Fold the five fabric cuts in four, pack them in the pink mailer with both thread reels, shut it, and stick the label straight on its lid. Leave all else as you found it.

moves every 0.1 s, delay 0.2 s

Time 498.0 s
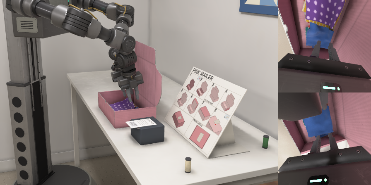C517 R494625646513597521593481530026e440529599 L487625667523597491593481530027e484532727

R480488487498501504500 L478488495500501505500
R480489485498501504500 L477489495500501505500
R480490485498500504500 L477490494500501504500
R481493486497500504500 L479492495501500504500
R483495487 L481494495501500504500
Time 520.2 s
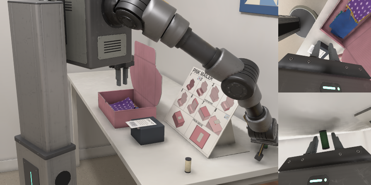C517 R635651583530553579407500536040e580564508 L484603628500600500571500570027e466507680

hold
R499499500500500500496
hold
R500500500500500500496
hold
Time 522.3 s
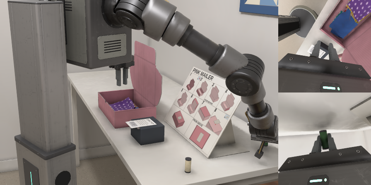C517 R634646580531554579407500536020e583558502 L484603628500600500571500570027e466508680

R491479473500500500500
R490479465499501501500
R489481460497502501500
R489483457496503502500
R487484456495504502500
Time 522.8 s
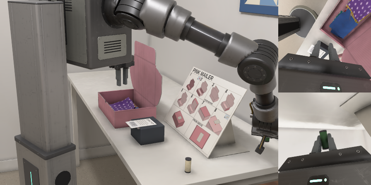C517 R629635563532556576408500538020e586544485 L484603628500600500571500570027e466508680

R485484458495505503500
R483484462494504503500
R480482468494504503500
R477481471493504504500
R472479474491505505500
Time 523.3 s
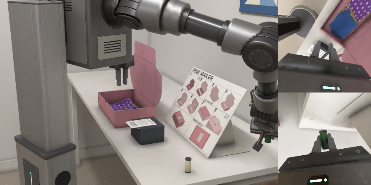C517 R621628545535564569411500545020e582531467 L484603628500600500571500570027e466508680

R469478474490505506500
R465477476489506507500
R463478478489505507500
R462481482489504507500
R461484487489503507500
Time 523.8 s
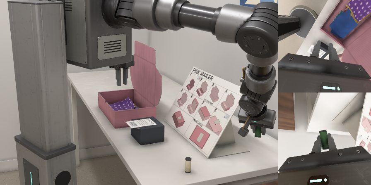C517 R603616532533579552416500554020e573519450 L483603628500600500571500570027e466508680

R461487494490503507500
R461489500491502506506
R461491507492501505500
R463492511493501505500
R467493514494501504500
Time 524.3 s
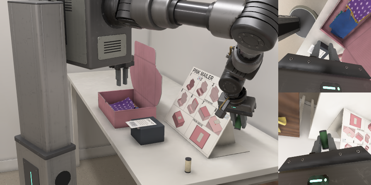C517 R586610530527588539418500557020e570516447 L484603628500600500571500570027e466508680

R471495515495501504500
R476497514496501503500e523505530
R481499512497500502500e520502530
R488499508498500501500e514501522
R492500505499500501500
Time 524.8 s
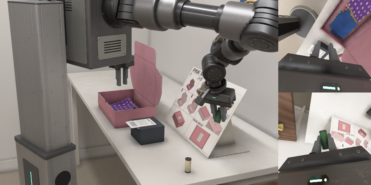C517 R571608537523592532418500557020e579519460 L484603628500600500571500570027e466507680

hold
R498500501
hold
hold
hold
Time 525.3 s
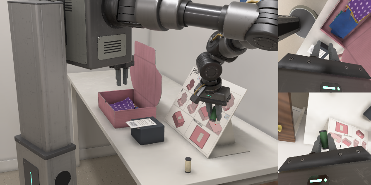C517 R570608538522592531418500558020e582519463 L484603628500600500571500570027e466508680

B500500499
B500500495
B500500488
B500500481
R500500499 B500500474
R500500498 B500500468
B500500462
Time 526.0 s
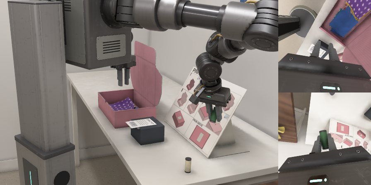C517 R570608533523592530421500561020e577519456 L487603627500600500574500567027e473508679

L500500499 B500500457
B500500452
B500500446
B500500441
B500500437
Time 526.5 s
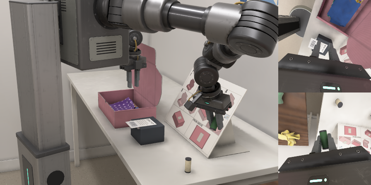C517 R565608509529592526433500574020e560519434 L501603617500600500585500553027e495508671

R499500499 B500500433
L500500500 B500500428
B500500425
B500500423
B500500420
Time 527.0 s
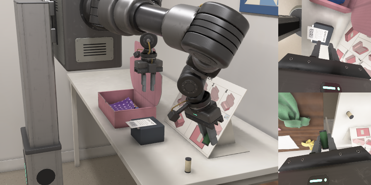C517 R551608479534592517454500589020e527519407 L517603600500600500596500529027e526508654

L500499499 B500500419
B500500416
B500500415
B500500416
B500500415
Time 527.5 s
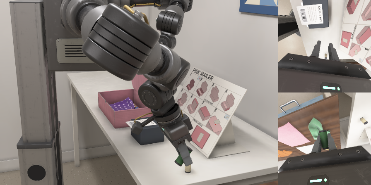C517 R528608451538592507481500598020e480519388 L529603577500600500600500501027e555507622

B500500414
B500500416
L500500501 B500500417
B500500421
B500500422
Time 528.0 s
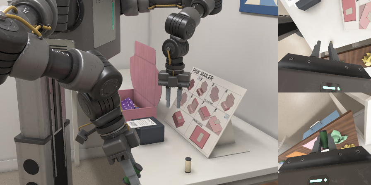C517 R491608427538592494516500599020e429519385 L535603545500600500594500467027e573507583

B500500425
B500500428
B500500433
B500500437
L500500501 B500500441
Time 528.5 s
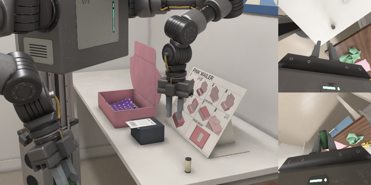C517 R459608419535592485540500592020e385519395 L531603522500600500583500444027e579508546

B500500446
B500500452
B500500457
B500500463
R501500500 B500500469
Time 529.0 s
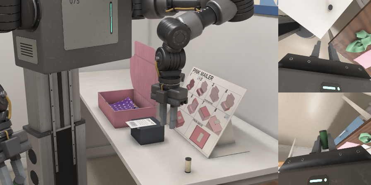C517 R433608418531592478558500581020e356519409 L524603504500600500570500428027e576508519

L501500501 B500500474
B500500481
R501499500 B500500487
hold
B497500499
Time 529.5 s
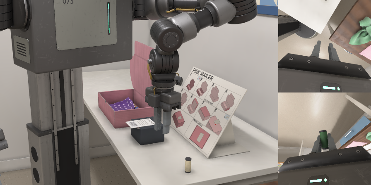C517 R420608420529592475566500575020e345519417 L520603496500600500562500422027e573508508

R501500501 B490500501
B481500500
B472500500
B463500500
B456500500
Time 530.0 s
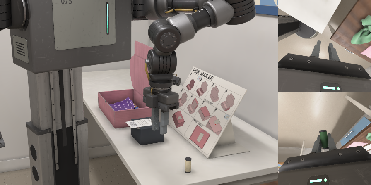C517 R417608424528593475566500575020e340519423 L517603500499600500562501421027e568508513

B449500500
B443500501
B439500501
B434500500
B431500500
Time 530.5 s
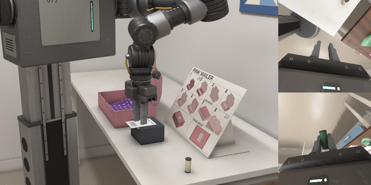C517 R400608445529592475566500575020e323519445 L500603521499600500562501421027e551508536

L499499502 B430500500
B430500500
B433500500
B435500500
B438500500
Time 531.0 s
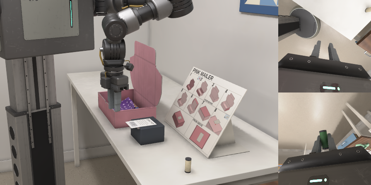C517 R376607475529592474566500575020e299519474 L476603551500600500562500421027e528508565

B442500500
B448500500
B455500500
B462500500
B471500500
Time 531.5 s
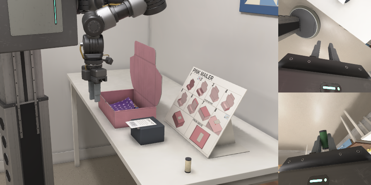C517 R357607500529592474566500575020e280519498 L457603576500600500562500421027e509508589

B480500500
B489500500
B496500502
B500500507
B501500515
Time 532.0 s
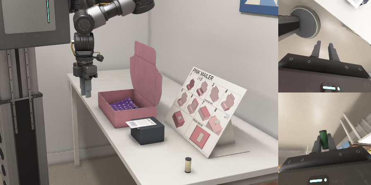C517 R350607509529592474566500575020e275519505 L449603585500600500562500421027e503508596

B500500524
B500500532
R501499501 B500500539
L501500501 B500500546
B500500552
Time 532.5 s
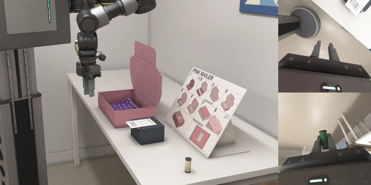C517 R360608507531592477560500580020e288519496 L453603591500600500568500427027e506507609

R501500500 B500500559
L500500501 B500500565
B500500570
B500500574
B500500577
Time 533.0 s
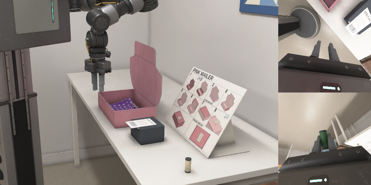C517 R388608507535592484541500591020e322519481 L461603610500600500582500443027e509508640

B500500579
B500500582
R500500501 L500500501 B500500582
B500500583
B500500582
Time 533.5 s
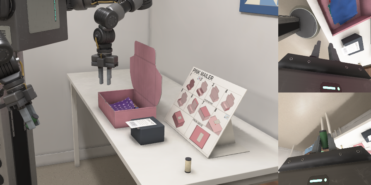C517 R425608518538592495512500599020e370519473 L464603637500600500595500470027e501508681

B500500580
B500500578
B500500577
B500500571
B500500566
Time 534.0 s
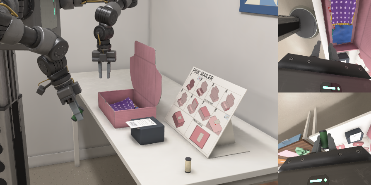C517 R461608542537592508479500598020e419519479 L458603667500600500600500503027e481508717

B500500561
B500500555
B500500548
B500500541
R499500499 L500500499 B500500534
